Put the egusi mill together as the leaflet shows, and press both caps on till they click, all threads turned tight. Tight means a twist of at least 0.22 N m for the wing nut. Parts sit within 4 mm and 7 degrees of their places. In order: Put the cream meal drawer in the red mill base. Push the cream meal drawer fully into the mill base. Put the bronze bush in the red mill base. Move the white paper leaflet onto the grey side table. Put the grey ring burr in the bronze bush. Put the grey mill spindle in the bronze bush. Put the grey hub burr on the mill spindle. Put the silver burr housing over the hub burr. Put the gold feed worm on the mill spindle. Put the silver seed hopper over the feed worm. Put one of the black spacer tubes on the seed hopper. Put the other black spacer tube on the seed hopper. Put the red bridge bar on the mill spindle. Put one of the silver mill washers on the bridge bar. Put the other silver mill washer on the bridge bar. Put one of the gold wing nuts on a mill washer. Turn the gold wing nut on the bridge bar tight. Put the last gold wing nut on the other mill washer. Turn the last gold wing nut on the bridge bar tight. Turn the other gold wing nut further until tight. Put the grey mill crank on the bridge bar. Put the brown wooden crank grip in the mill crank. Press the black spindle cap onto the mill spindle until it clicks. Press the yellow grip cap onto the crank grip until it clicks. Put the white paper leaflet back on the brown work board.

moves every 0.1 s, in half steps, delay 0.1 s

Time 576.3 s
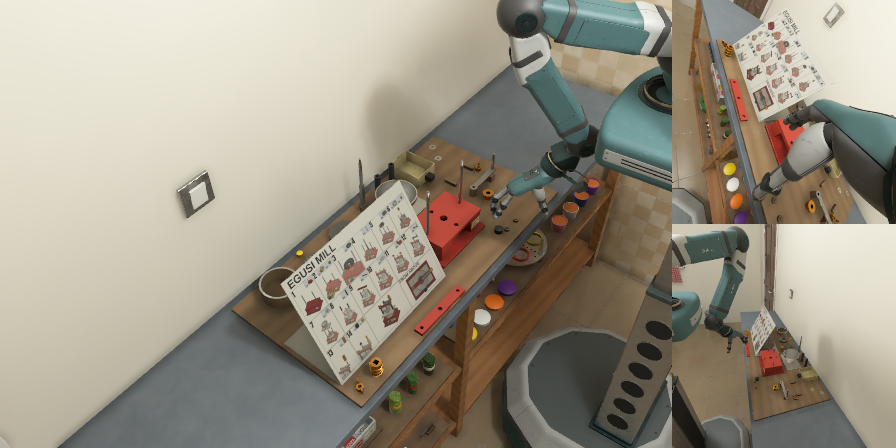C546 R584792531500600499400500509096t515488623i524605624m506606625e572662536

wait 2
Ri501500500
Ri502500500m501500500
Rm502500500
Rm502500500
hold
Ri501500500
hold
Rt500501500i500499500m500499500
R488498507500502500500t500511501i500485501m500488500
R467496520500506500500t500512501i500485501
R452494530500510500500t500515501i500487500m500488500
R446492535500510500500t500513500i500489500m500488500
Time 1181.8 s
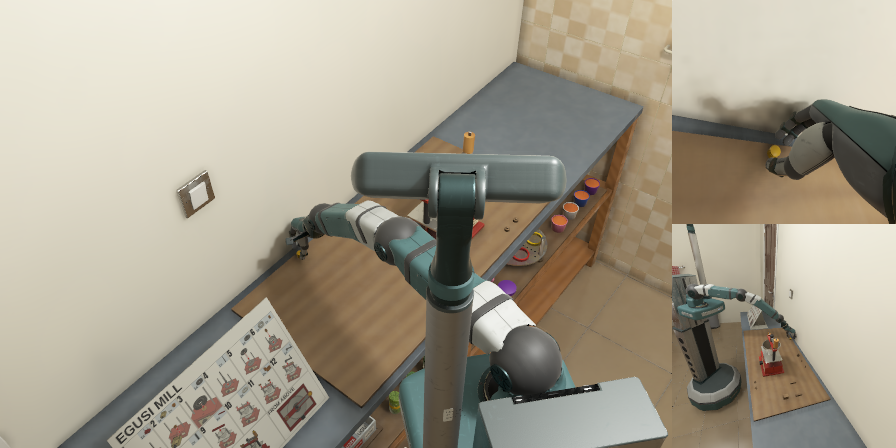C546 R443840556484598494467500594032t515523624i524570626m506571625e506745469

hold
hold
hold
Rm501499500
hold
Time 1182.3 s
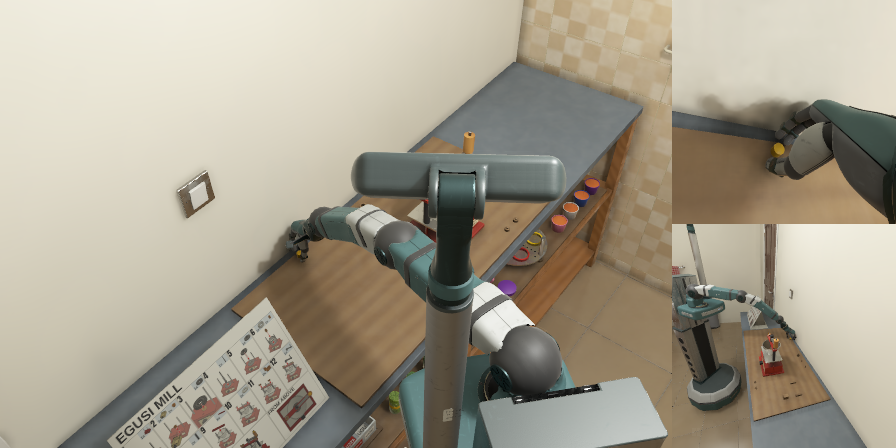C546 R443841556484598494467500594032t515523624i524570626m507571625e506745469

Rt500505500i500494500m500495500
hold
Ri500494500m500495500
Rt500504500i500494500m500495500
Rt500504500i500494500m500495500
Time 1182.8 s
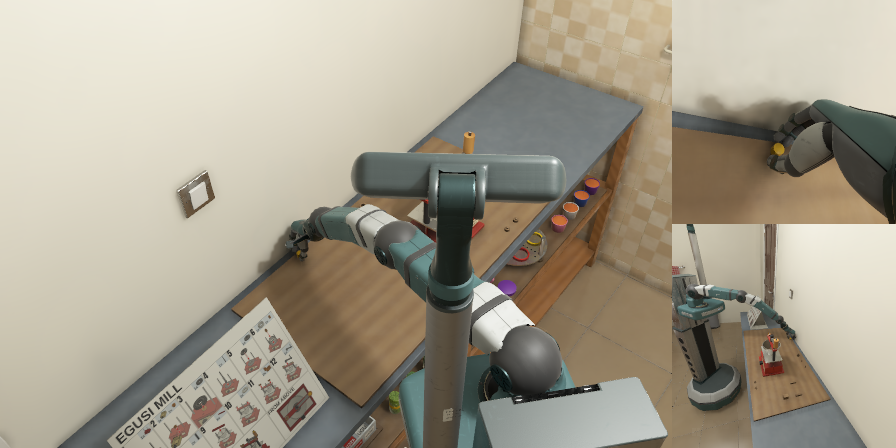C546 R443841556484598494467500594020t515529624i524562626m507566626e506745469

Rt500504500i500494500m500494500
Rt500504500i500494500m500494500
Rt500504500i500494500m500494500
Rt500499500i500499499m500494499
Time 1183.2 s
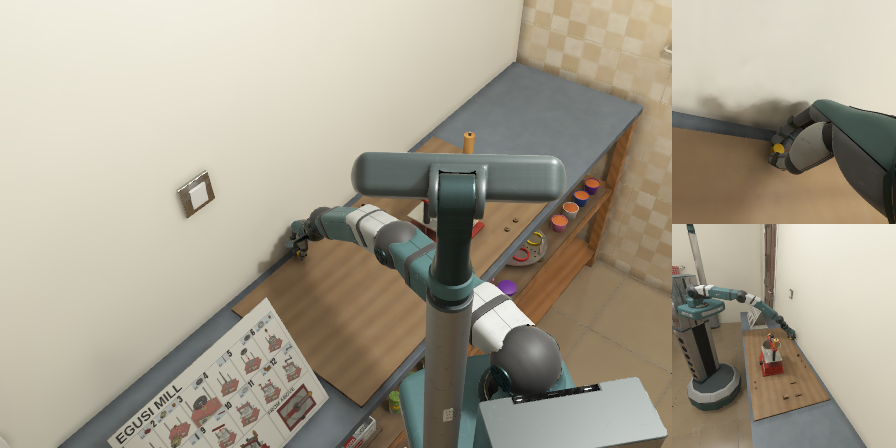C546 R443840556484598494467500594013t515532625i525558626m507561626e506745469

Rm500494499
Rt500507498i499494498m500497498
Rt502521494i498488497m499493497
Rt503532487i496483494m499488494
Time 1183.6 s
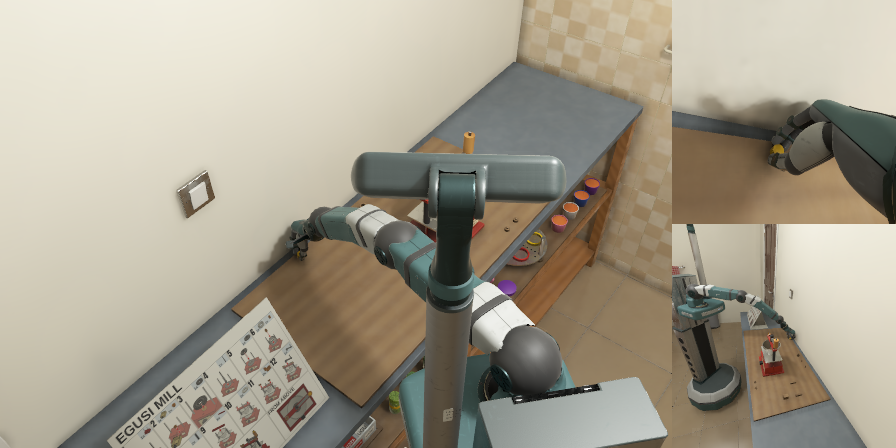C546 R443841556484598494467500594010t515532624i525556626m507558625e506745469

Rt503527490i496486495m499489495
Rt504527489i496486494m499488494
Rt504529487i496484493m499486493
Rt505531486i496483492m499485492
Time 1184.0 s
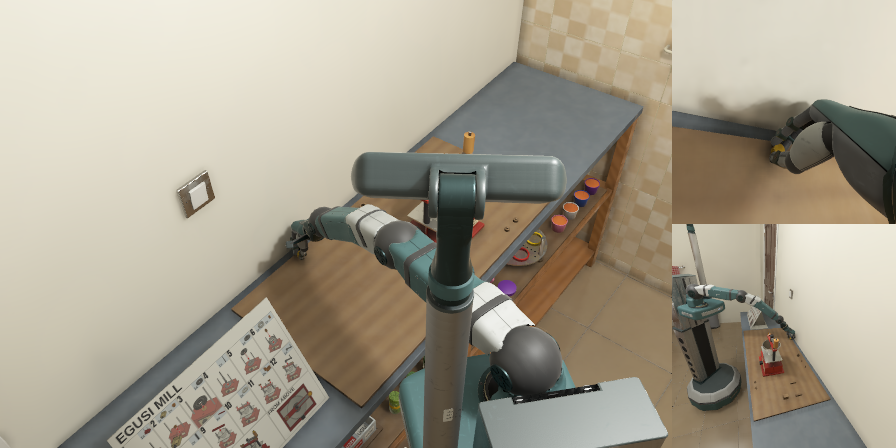C546 R443841556484598494467500594007t514534624i526554626m507558625e506745469

Rt505532485i495483492m498484492
Rt504525490i494487495m498487494
Rt505523491i494493497m499490496
Rt504518493i496497499m502489495
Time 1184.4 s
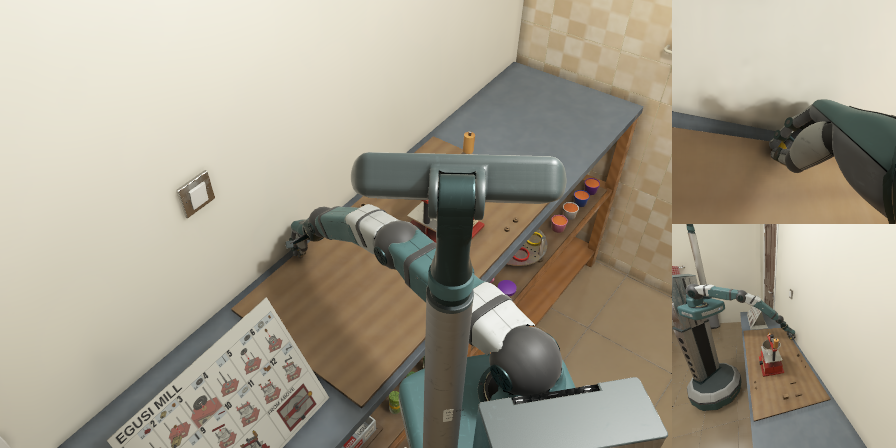C546 R443840556484598494467500594001t515539622i524548624m505563627e506745469

Ri499501500m501488495
Rt505516493i501503501
Rt505516494i501505502
Rt505514494m501490496
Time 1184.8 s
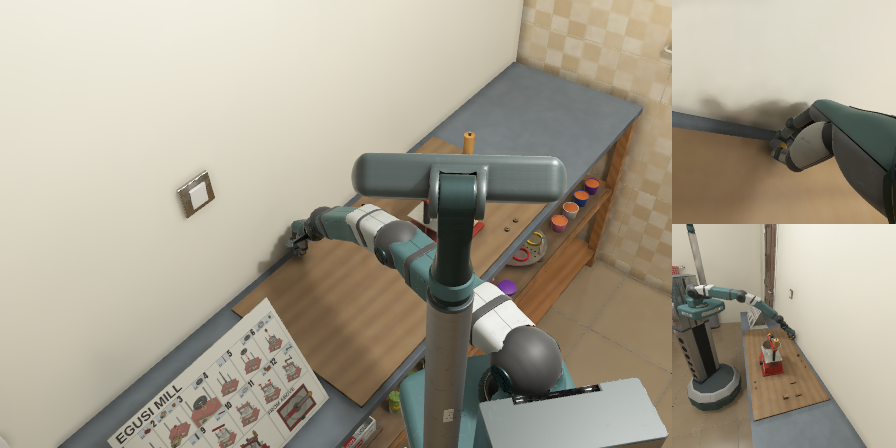C546 R443840556484598494467500594001t517541622i525551624m505564627e506745469

hold
hold
hold
hold
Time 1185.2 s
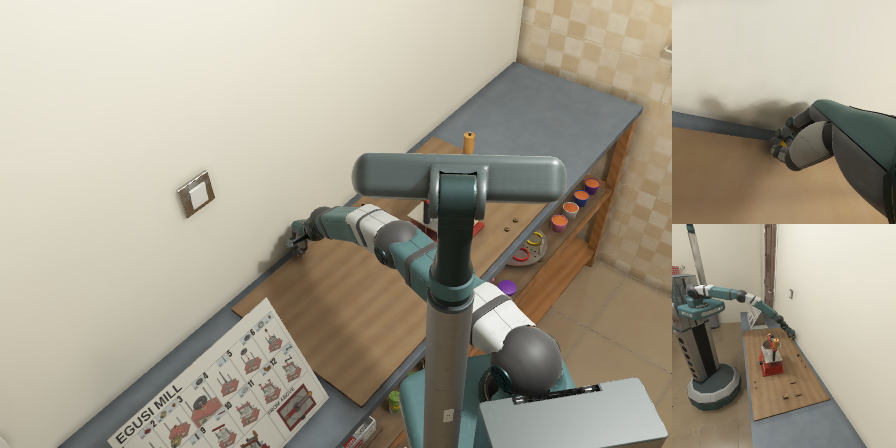C546 R443840556484598494467500594002t519542622i525553625m505564627e506745469

R498476502
R498446502
R498420500t500510495
R500412498t498509496
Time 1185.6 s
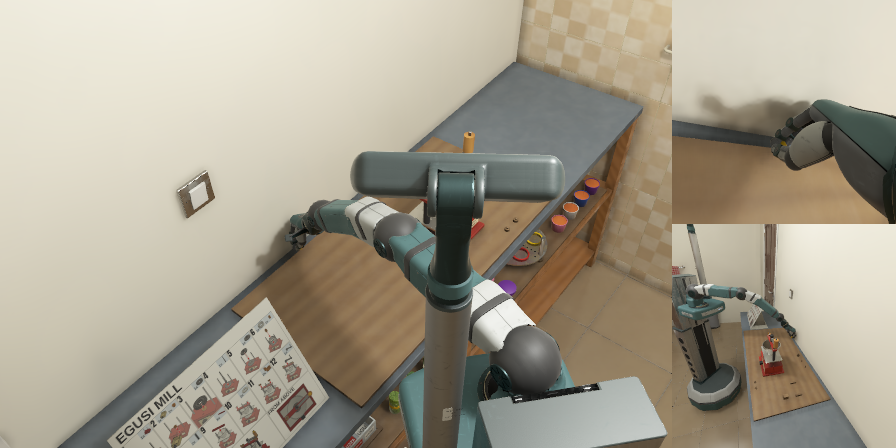C546 R443831556484598494467500594000t519544621i525553625m506567628e506736469

R500408500t497509496m500486495
R500408500t497509496i500501500m500488495
R500406500i500502501
R500408500m501487495
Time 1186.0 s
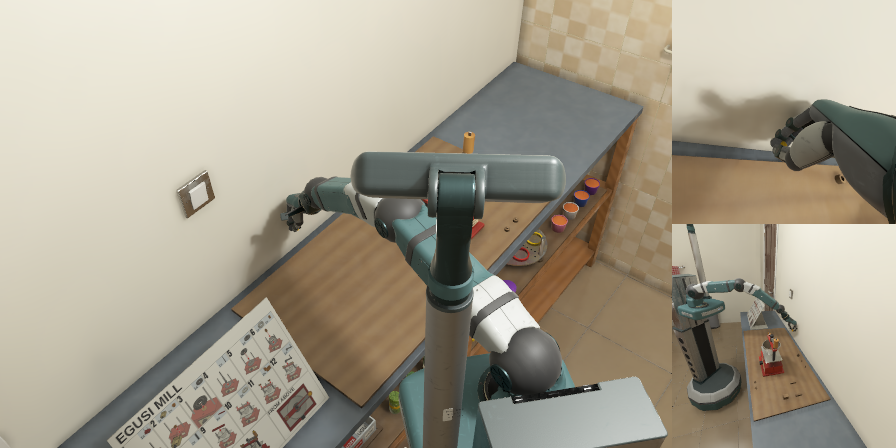C546 R443809556483598494467500594001t517545620i525553626m505568628e508721466

R502408502
R509408503498502500500
R530404507498506500500
R553404514498508500500
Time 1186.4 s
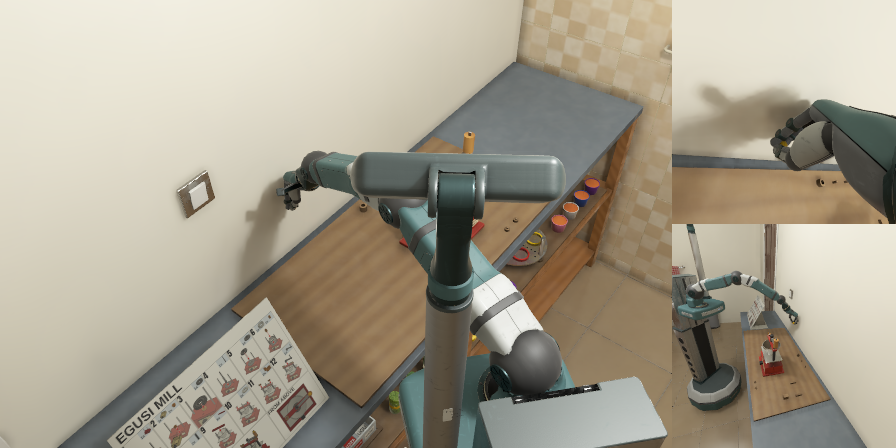C546 R446791557483598494469500595001t516545620i525554626m506568629e511709464

R586420521498512500500
R614440527498518500500
R630458530498520500500
R637470531498522500500
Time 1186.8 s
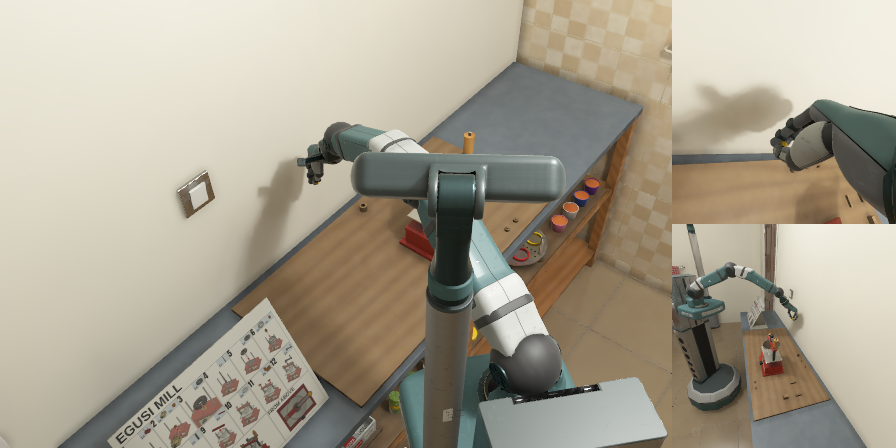C546 R471777563482598496482501598001t516545620i525554626m506568629e521696462

R637476533498522498500
R639478533498522498500
R641476532498522500500
R641476532498524500500
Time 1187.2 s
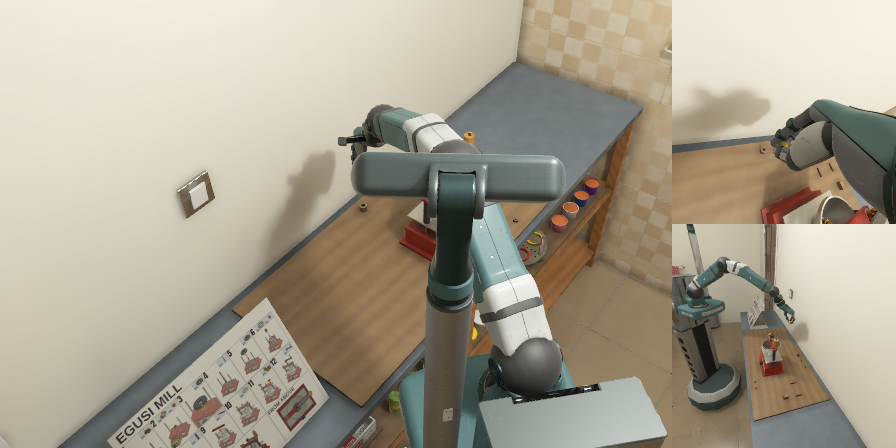C546 R499772570481598498499502600001t516545620i525554626m506568629e533691462

R639476533498524500500
R641478532498522500500
R641476532500522500500
R641476532500522500500
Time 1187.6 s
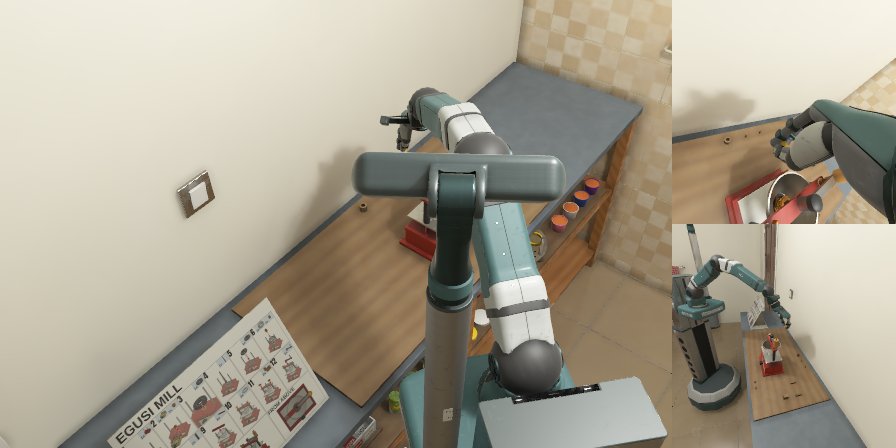C546 R524768576481598499514503599001t516545620i525554626m506568629e544689463

R639476533498522500500
R632478530498522500500
R615482524500518500500
R592486520500514500500
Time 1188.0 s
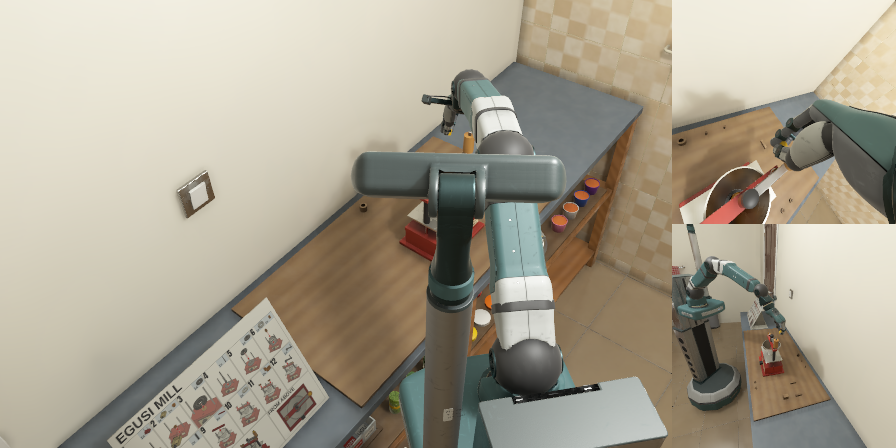C546 R551763582480598501529504596001t516545620i525554626m506568629e554692466

R561498513500510500500
R536508509
R516510501
hold
